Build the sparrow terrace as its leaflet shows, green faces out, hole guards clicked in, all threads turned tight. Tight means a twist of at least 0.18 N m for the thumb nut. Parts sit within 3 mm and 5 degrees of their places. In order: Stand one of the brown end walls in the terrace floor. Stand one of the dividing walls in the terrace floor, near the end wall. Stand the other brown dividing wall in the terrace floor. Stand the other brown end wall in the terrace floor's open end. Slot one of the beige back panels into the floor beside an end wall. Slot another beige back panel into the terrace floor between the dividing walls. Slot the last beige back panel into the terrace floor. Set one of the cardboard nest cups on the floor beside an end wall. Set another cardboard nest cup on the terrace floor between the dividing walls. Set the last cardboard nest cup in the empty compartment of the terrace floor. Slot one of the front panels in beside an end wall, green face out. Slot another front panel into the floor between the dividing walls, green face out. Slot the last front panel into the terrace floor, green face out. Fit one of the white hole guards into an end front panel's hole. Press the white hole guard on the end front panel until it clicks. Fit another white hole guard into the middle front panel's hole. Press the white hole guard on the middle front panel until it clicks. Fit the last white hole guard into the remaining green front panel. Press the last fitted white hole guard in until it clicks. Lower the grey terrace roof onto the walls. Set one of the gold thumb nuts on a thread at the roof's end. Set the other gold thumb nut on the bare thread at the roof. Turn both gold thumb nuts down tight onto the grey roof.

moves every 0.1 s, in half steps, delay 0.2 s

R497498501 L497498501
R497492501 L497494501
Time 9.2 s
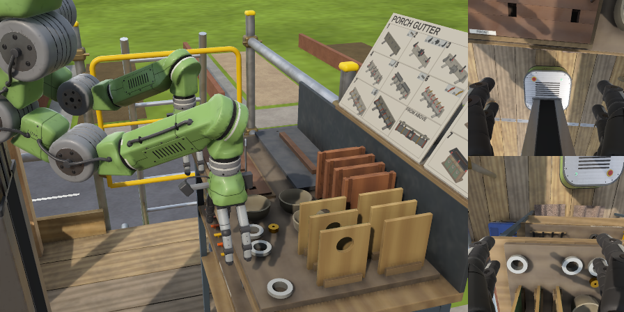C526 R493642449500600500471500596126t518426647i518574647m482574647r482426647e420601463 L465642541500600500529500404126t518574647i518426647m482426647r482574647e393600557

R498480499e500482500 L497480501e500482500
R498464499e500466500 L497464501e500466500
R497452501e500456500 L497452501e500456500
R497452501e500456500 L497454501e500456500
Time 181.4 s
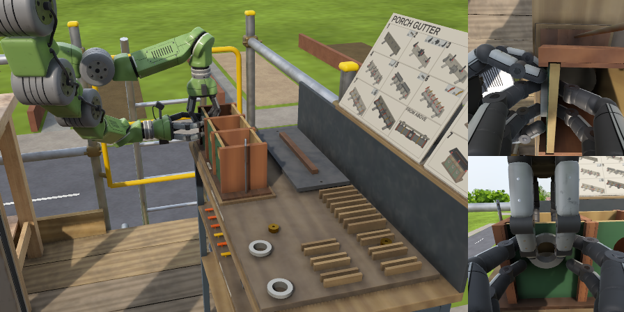C526 R469643604597500523523500403055t518465646i518535646m482536646r482465646e401599526 L472640605500600500597500523014t518517645i518487646m482487646r482517646e399588583

Lt500502500i500499499m500499499r500502499
Lt500507501i500490500m500489500r500507500
Lt500508501i500487500m500487500r500507501
Lt500506501
Lt500502501i500495501m500496501
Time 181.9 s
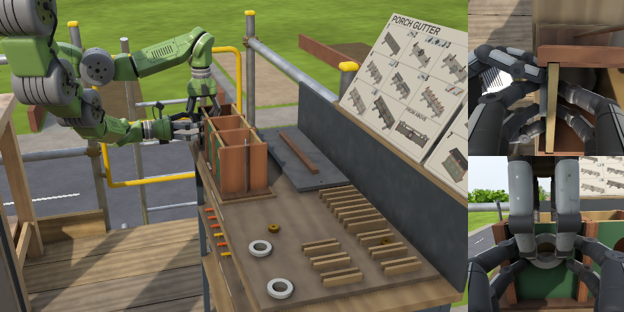C526 R469643604597500523523500403055t518465646i518535646m482536646r482465646e401599526 L473640605500600500597500523020t518520645i518484646m482484646r482519645e399588583

Li500500501
hold
R483498493501500503500 L497482497i500501500m500501500
R457498484503502503500 L495452496
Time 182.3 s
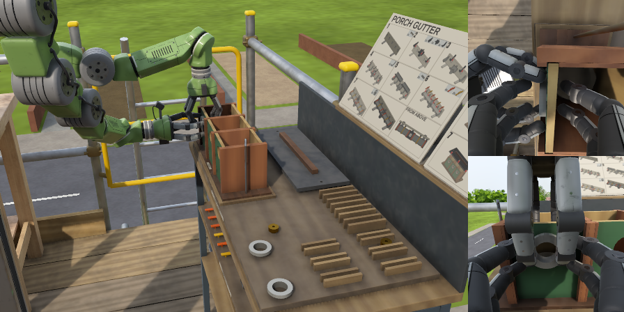C526 R469643604597500523523500403055t518465646i518535646m482536646r482465646e401599526 L473640605500600500597500523035t518525646i518474647m482474647r482524646e399588583

R446500463507512509500 L493434495
R461506436513524521500 L493434495
R486510410519534527500 L495454496
R506512388520540530500 L499478497
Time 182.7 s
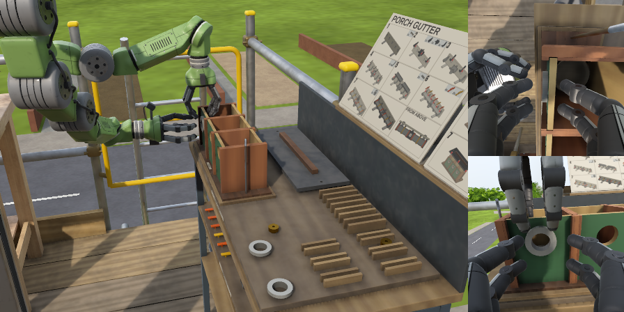C526 R461643599598505517517505402054t518465646i518535646m482536646r482465646e398601522 L472631605501600500597499523034t518525646i518475647m482475647r482524646e399585583

R518510378522544531500
R524508374523544529500
R527504373523542529500 L499500497
R529502371521542528500
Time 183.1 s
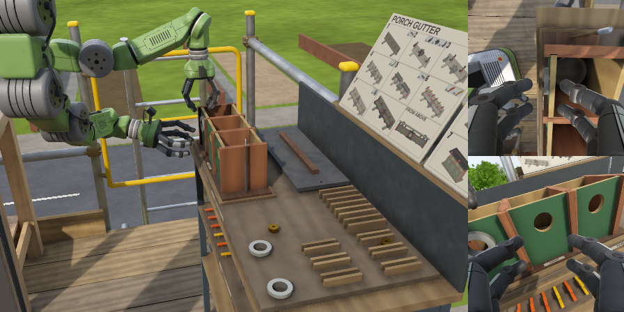C526 R462646575596526492487520403054t518465646i518535646m482536646r482465646e397602510 L471626605500600500597500523034t518525646i518475647m482475647r482524646e400582583

R529502371521544528500
R531502372521544528500
R533500373523544529500
R537500375523544529500
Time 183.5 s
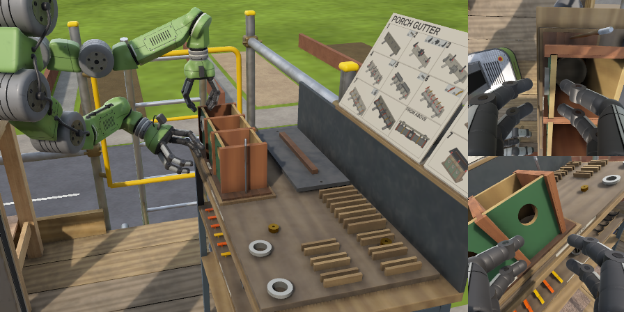C526 R468647548582549471454528416054t518465646i518535646m482536646r482465646e399602494 L471626605500600500597500523034t518525646i518475647m482475647r482524646e400582584

R543498375521544528500
R553498377521542528500
R562498381523542527500
R573496387526542526500
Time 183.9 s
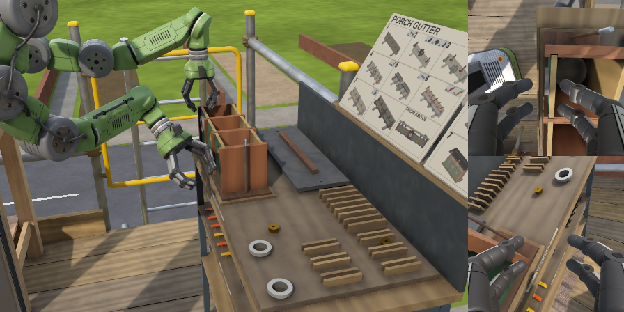C526 R476648522559570459426527439054t518465646i518535646m482536646r482465646e397601484 L471626605500600500597500523034t518525646i518475647m482475647r482524646e400582584

R578496390528542527500
R584496392531540524500
R585498390535538521500
R582500387537536520500
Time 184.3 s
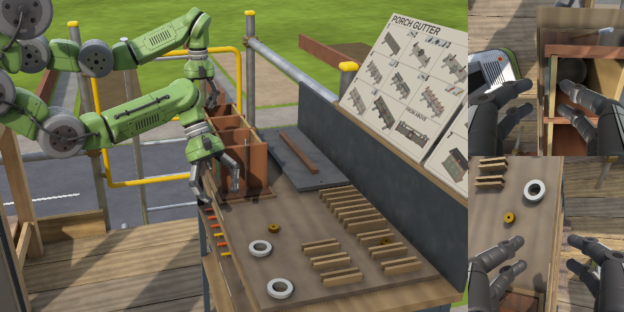C526 R490648499530587462407519469054t518465646i518535646m482536646r482465646e402599485 L471626605500600500597500523034t518525646i518475647m482475647r482524646e399582584

R576506391540534519500
R565514401544534518500
R546526426537528515500
R524538458524518510500
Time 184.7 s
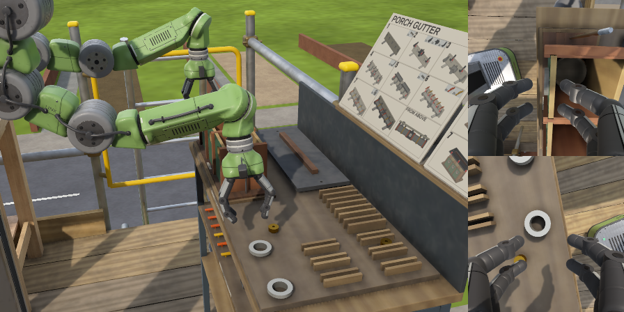C526 R508650476506599488400506501054t518465646i518535646m482536646r482465646e428594482 L471626605500600500597500523034t518525646i518475647m482475647r482524646e399582584

R506536485513510505500
R498518495
hold
hold
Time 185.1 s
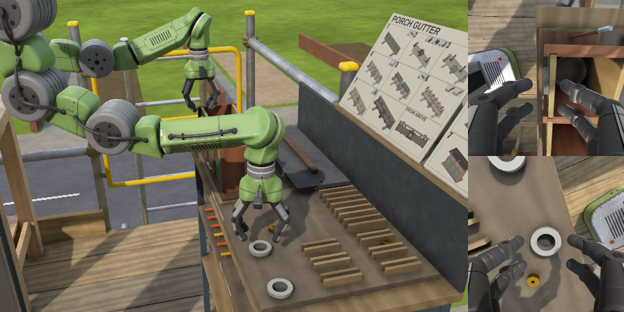C526 R511656471499600500401499511054t518465646i518535646m482536646r482465646e435593478 L472626604500600500597500523034t518525646i518475647m482475647r482524646e399582584

hold
R501518498
R501536498
R500542500e500502500
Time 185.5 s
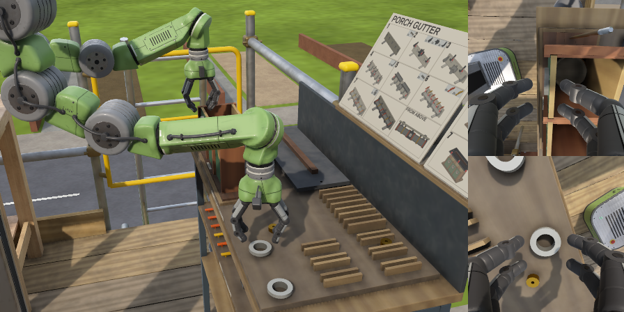C526 R511658471500600500401500511054t518465646i518535646m482536646r482465646e435594478 L471626605500600500597500523034t518525646i518475647m482475647r482524646e399582584

R500536500t500502500i500497500m500498500r500502500e500500500
R498522499501500498500t500505500i500495500m500495500r500505500e498502499
Re498504499
Rt500505500i500495500m500495500r500504500
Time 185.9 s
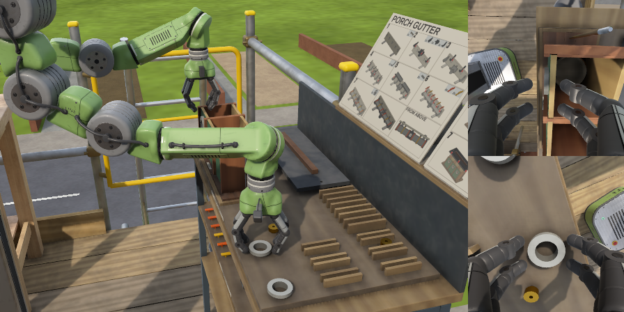C526 R511665471500600500401500511052t518466646i518534647m482535646r482466646e435594478 L471626605500600500597500523034t518525646i518475647m482475647r482524646e399582584

Rt500505500i500495500m500496500r500505500
R499500497i500495500m500496500
Rt500504500i500495500m500496500r500504500
Rt500504500i500495500m500496500r500504500
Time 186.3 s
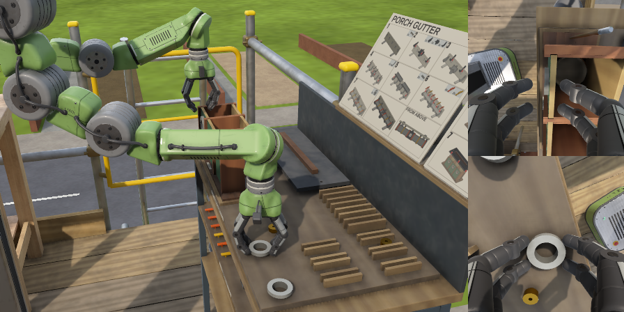C526 R511665471500600500401500511040t518472646i518528647m482529646r482471646e435595478 L471626605500600500597500523034t518525646i518475647m482475647r482524646e399582584

Rt500504500i500495500m500496500r500504500
Rt500499500i500499500m500499500r500504500
Rt500503499i500495499m500496499r500504499
Rt500508497i500488496m500488497r500511497
R499494497t500511497i500485495m500486496r500513496
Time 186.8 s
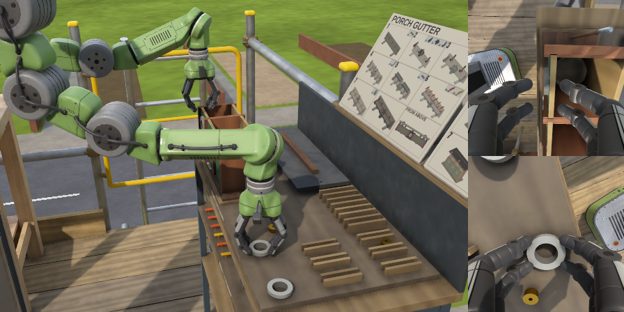C526 R511665471500600500401500511034t518475647i518525647m482526647r482475647e435595478 L471626605500600500597500523034t518525646i518475647m482475647r482524646e399582584

R499470497r500513496
R497444501494496498500
R488444519477486493500i500486496m500487496r500514496
R476458542458476487500t500510497i500484495m500485495r500516495
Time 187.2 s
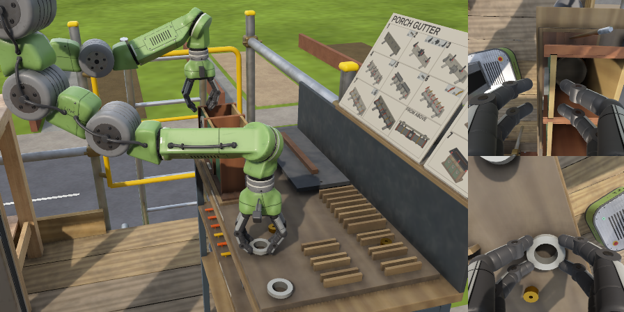C526 R511661471501600500401501511030t519477646i518523646m482524646r482476646e434593478 L472626605500600500597500523034t518525646i518475647m482475647r482524646e399582584

R458474569445468481500t500512496i500482494m500483495r500518494
R441484590443462476500i500481494
R426492599447458471500m500483495r500518494
R418496598451454467500
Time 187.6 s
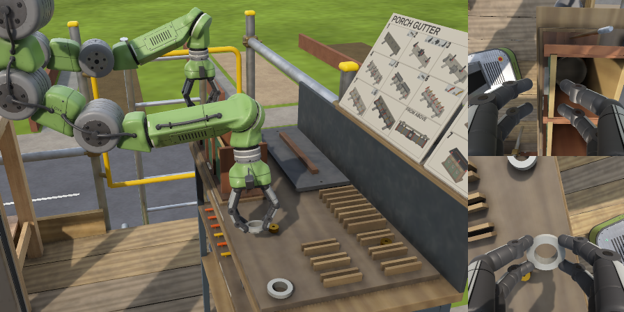C526 R505653481515594470401512490029t519477646i518523646m482524646r482476646e418597487 L471626605500600500597500523034t518525646i518475647m482475647r482524646e399582584

R413498594457450463500
R412498591462446461500
R418498594469444461500
R426498599470444462500
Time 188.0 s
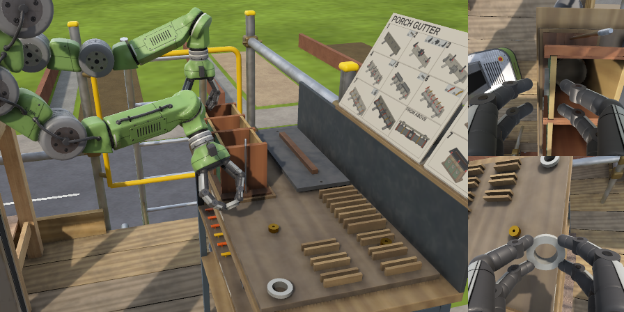C526 R489650502551572452417526451029t519477646i518522646m482523646r482476646e396601482 L471626605500600500597500523034t518525646i518475647m482475647r482524646e400582584

R437498606473442461500
R450496611475442461500
R461496616475442461500
R468494619475444461500 L503498493t500503500i500497500m500497500r500504500
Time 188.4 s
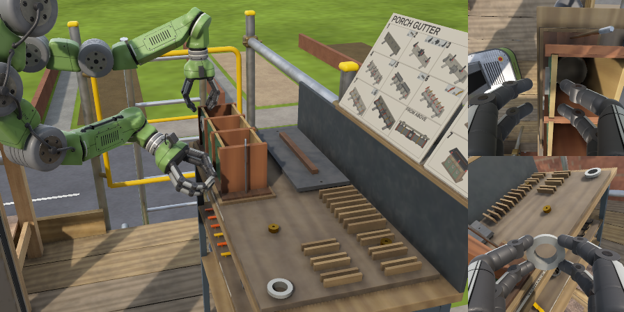C526 R475648524584543468453531417029t519477646i518522646m482523646r482476646e394604475 L471626604500600500597500523034t518525646i518475647m482475647r482524646e399582584

R475492617475446461500 L508490464t500506500i500494500m500494500r500507500
R481492618474446463500 L516484431501498498500r500506500
R490492617475448466500 L522486401
R500490608477454467500 L523492388500500500500
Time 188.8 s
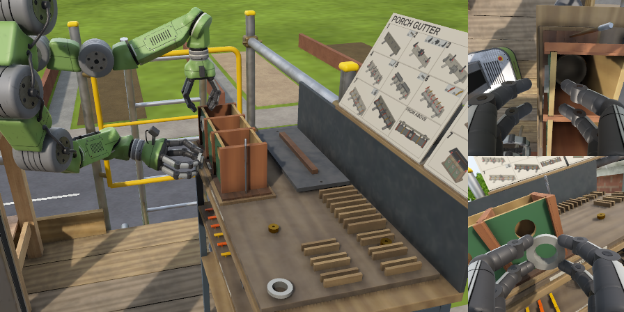C526 R469646550599513499497521402029t519477646i518522646m482523646r482476646e396607482 L473625600501600500597499523042t518529646i518471647m482471647r482529646e400582581

R509492588481464473500 L517500401
R513496562486474481500 L511506427499500502500
R510500534491484490500 L505504461
L501502487
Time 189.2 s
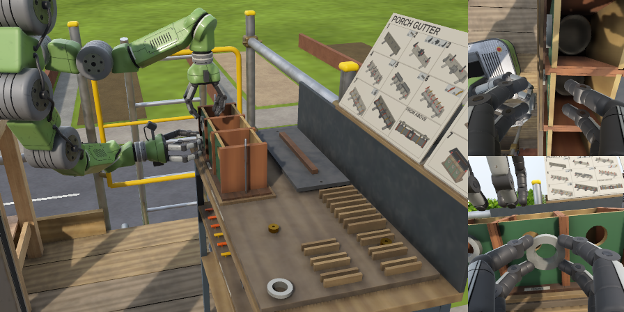C526 R469643570597494525525505403029t519477646i518522646m482523646r482476646e397609488 L476624581501600501597499524046t518531646i518469647m482469647r482531646e402582574

Rt499510497i501485495m501486496r501516495
Rt499508498i501488496m501489497r501513496
R502500496500498500500i501488496m501489497r501513496
R508498497502496496500i501488496r501513496
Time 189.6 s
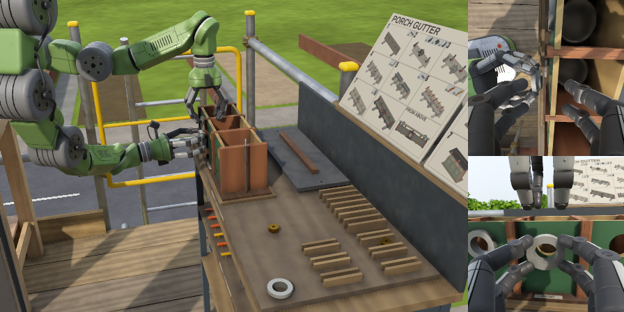C526 R470643575594491532532499405029t519477646i518522646m482523646r482476646e398609490 L477625577500600500597500524046t518531646i518469647m482469647r482531646e403582572

R513498499502494494500i501488496m501489497r501513496
R515500500502494496500
R514500502501498498500
R513500501
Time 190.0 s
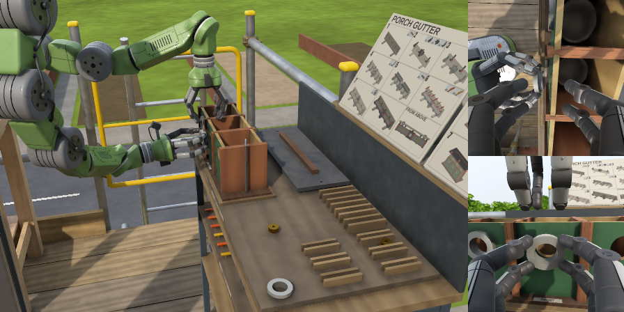C526 R472643575593489534534499406030t519477646i518523646m482524646r482476646e398609490 L477625577500600500597500524046t518531646i518469647m482469647r482531646e403582572

R509500499
R506502496
R503504493498504504500 L502502496
R504502495498512510500 L502520496
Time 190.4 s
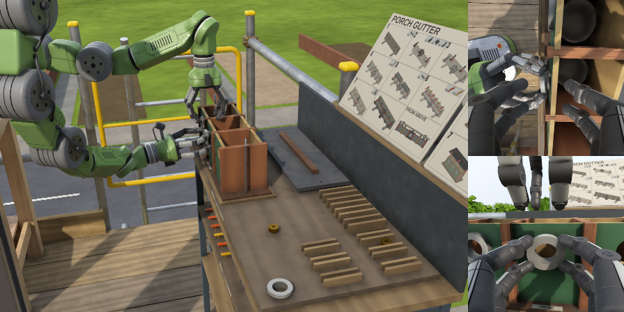C526 R475643576593488535535499406030t519477646i518523646m482524646r482476646e399610491 L477625577500600500597500524046t518531646i518469647m482469647r482531646e403582572

R504498502498516516500i501488496m501489496r501513496 L500538496
R504498502498516516500t499509497i501487496m501488496r501514496 L499550497
R504498502497512512500t499511496i501485495m501486495r501516495 L501550498
R502498501i501484495m501485495r501517494 L501548498
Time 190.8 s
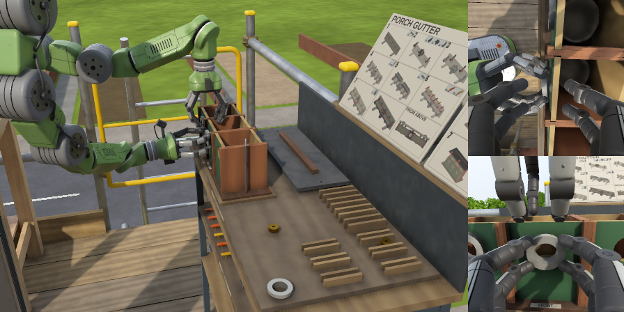C526 R475643576596496527527500404030t519477646i518523646m482524646r482476646e399608493 L477630576500600500597500524046t518531646i518469647m482469647r482531646e402585572

R502498501t500513496i501482494m501483495r501519494 L502542496
Ri501482494m501483495r501518494 L502526496
Ri501482494m501483495r501518494
Ri501482494m501483495r501518494
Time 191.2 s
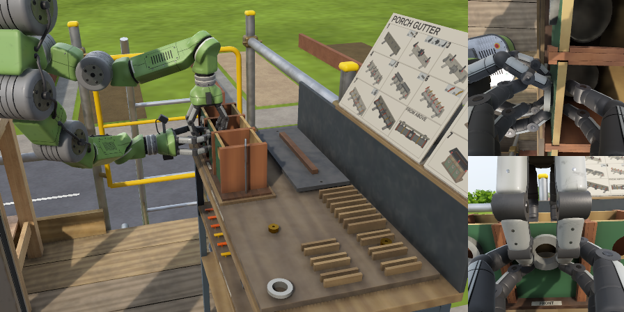C526 R476643576597500523523500403029t518477646i518523646m482524646r482477646e399608494 L477639576500600500597500524046t518531646i518469647m482469647r482531646e402589572

R499498497
Rt499509497i501486496m501487496r501514496 Lt500498500i500503500m500503500r500498500
Rt500503499i500495499m500495499r500505499 Lt500495500i500505500m500505500r500495500
Rt500499500i500501500m500501500r500499500 L503498499i500505500m500505500
Ri500499500m500499500r500501500 Lt500495500i500505500m500505500r500495500
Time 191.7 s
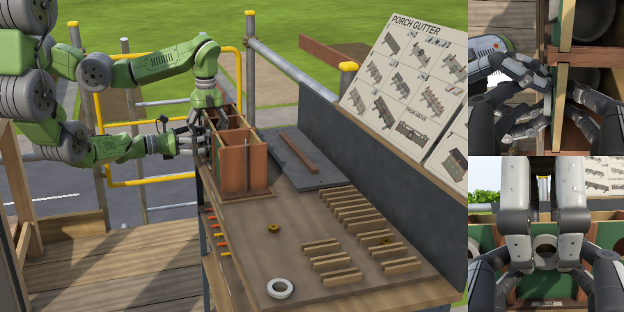C526 R476643576597500523523500403029t519478646i518523646m482524646r482477646e399608494 L477640576500600500597500524044t518530646i518470647m482470647r482530646e402589572

Rt500501500i500499500m500499500r500501500 L503498499t500496500i500505500m500505500r500495500
L503500499t500496500i500505500m500505500r500495500
L504498500t500496500i500505500m500505500r500495500
Ri500498499r500502499 Lt500496500i500505500m500505500r500496500
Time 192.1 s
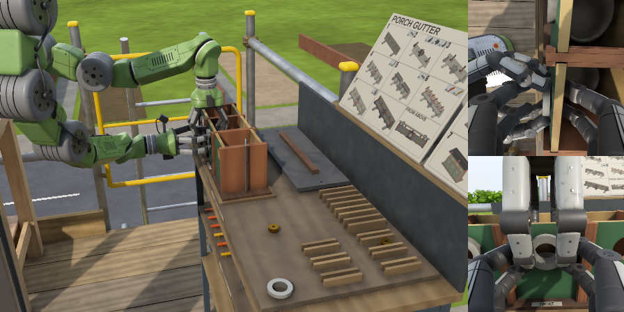C526 R476642576597500523523500403033t519476646i518524647m482525646r482475646e399608494 L478640577500600500597500524033t518524646i518475647m482475647r482525646e402589572

Rt500499499i500501499m500501499r500499499 L503498497t500496500i500506500m500505500r500496500
Rt500492499i500508499m500508499r500492499 L503500497t500496500i500506500m500505500r500496500
Rt499487500i500512500m500512500r500488500 L503500497t500496500i500506499m500505499r500496500
Ri500511500m500511500r500489500 L503500499t500496500i500506499m500505499r500496500
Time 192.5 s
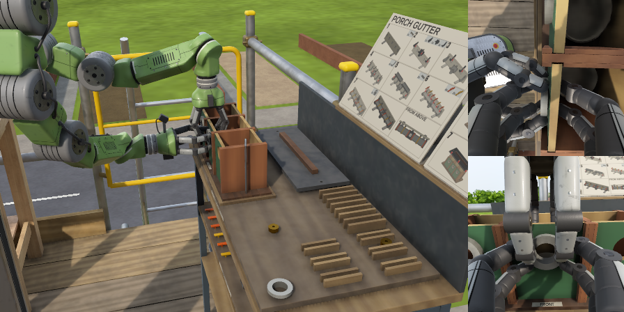C526 R476642576597500523523500403034t519475646i518525646m482526646r482474646e399608494 L479640577500600500597500524022t518519646i518481647m482482647r482519646e403588573

Rt499495501i500505501m500504501r500495501 L501502498t500495500i500506500m500505500r500495500
Rt500500501 L501502498t500493497i500511496m500510496r500490496
Rt500501500r500501500 L501504498t500477488i500534481m500533481r500467482
Ri500499500m500499500r500501500 Lt500463475i500549459m500549460r500451461
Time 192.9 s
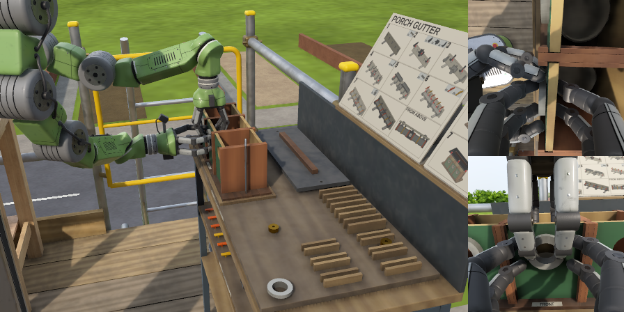C526 R476642576597500523523500403056t518464646i518536646m482536646r482464646e399608494 L479640577500600500597500524015t518516647i518485647m482485647r482516647e403588573

Rr500501500 Lt501460471i500552453m500551454r500448455
Lm500550455
Lt501462472i500550455m500550456r500450456
Lt500470481i500542469m500542470r500458470
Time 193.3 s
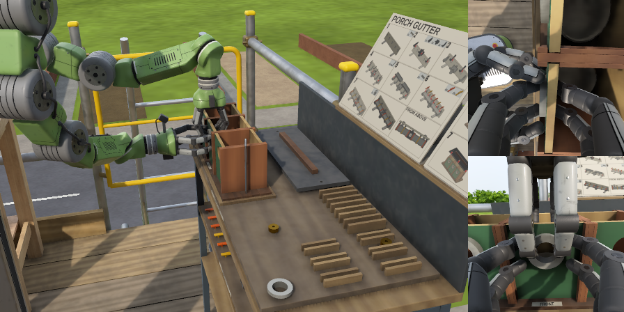C526 R476642576597499523523500403055t518465646i518535647m482535646r482465646e399608494 L479640577500600500597500524010t518513645i518488645m482487645r482513645e403588573

Lt500489495i500517493m500517493r500483493
Lt500501500i500500501m500500501r500500501
Lt500501500i500499500m500499500r500501500
Lt500501500i500499500m500499500r500501500
Lt500501500i500499499m500499499r500501499
Lt500505500i500493500m500494500r500505500
Lt500510500i500489500m500490500r500509500
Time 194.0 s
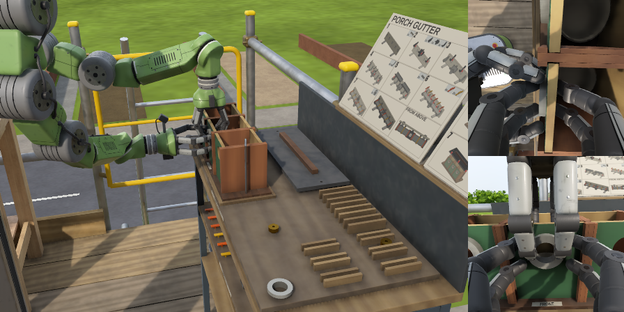C526 R476642576597499523523500403055t518465646i518535647m482535646r482465646e399608494 L479640577500600500597500524015t518516646i518485646m482485646r482516646e403588573

Lt500508501m500491501
Lt500504501i500495501
Lm500498501
hold
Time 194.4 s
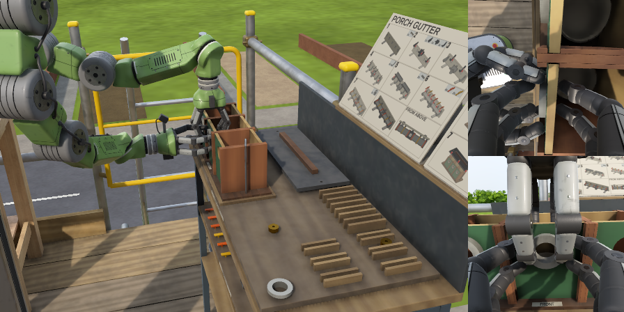C526 R476642576597500523523500403055t518465646i518535647m482535646r482465646e399608494 L479641577500600500597500524032t518524646i518476646m482477646r482523646e403588573

R495500496 L499494497
R470500490501504503500 L497468497
R449500477503508508500 L495440496
R454504449508520516500 L493432495
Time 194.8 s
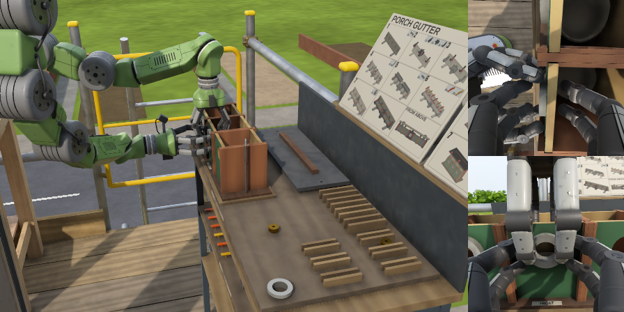C526 R475643576597500523523500403055t518465646i518535647m482535646r482465646e399608494 L479640577500600500597500524034t518525647i518475647m482475647r482525646e403588573

R477510419512534522500 L493442495
R500512396515544528500 L497466497
R517512381518548529500
R529510373518550529500 L501500498
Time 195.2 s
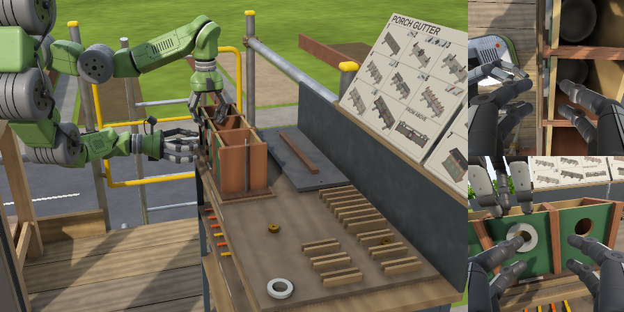C526 R467644563599512506505509401055t518465646i518535647m482535646r482465646e397607489 L478627577501600500597499524034t518525647i518475647m482475647r482525646e404583572

R533506373517550527500
R535504374517552527500
R539504373519552527500
R549502375518552529500
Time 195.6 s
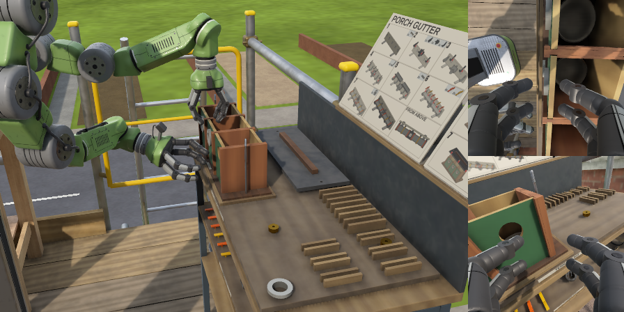C526 R474647533589536472464519409055t518465646i518535647m482535646r482465646e395604480 L478626577500600500597500524034t518525647i518475647m482475647r482525646e404583573

R557502379518552529500
R564500382521552528500
R570498384523550529500e530486532
R572498383523548527500e546484534
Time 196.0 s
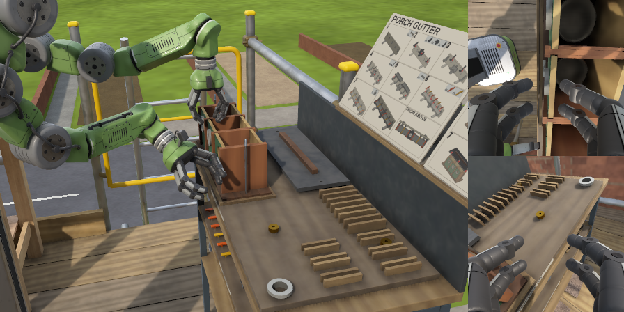C526 R483648510568556452433519428055t518465646i518535647m482535646r482465646e394603479 L478626577500600500597500524034t518525647i518475647m482475647r482525646e404583573

R572498383526544526500e564484529 Le502506501
R571498380529540523500
R568496377533538520500
R565496373535536519500
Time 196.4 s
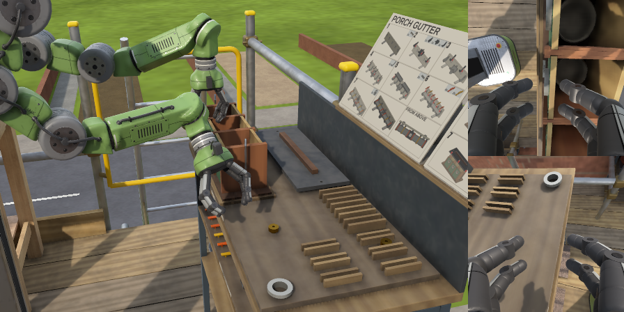C526 R498648486537576447410514458055t518465646i518535647m482535646r482465646e403600485 L478627577500600500597500524034t518525647i518475647m482475647r482525646e404583573

R560496371539532516500
R556496370542530513500
R552500370543530511500
R545508380544530509500
